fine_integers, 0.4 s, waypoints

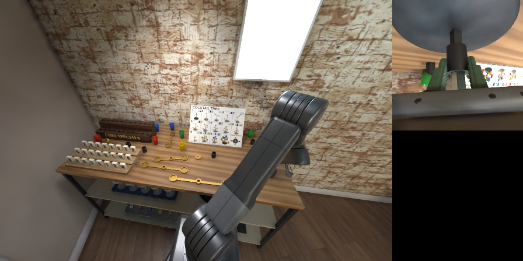R 547 -328 861, 60 34 -73, -50 87 0, 29. Base. Head 9 36. Camera -81 10 1487, 80 12 -58, 15 -99 0
54738,-32814,86080,-6195,23168,2468,2931,0,0,0,1489,6196

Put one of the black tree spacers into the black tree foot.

54732,-32787,83304,-6199,23227,2446,4830,-6,-1,0,1492,6195
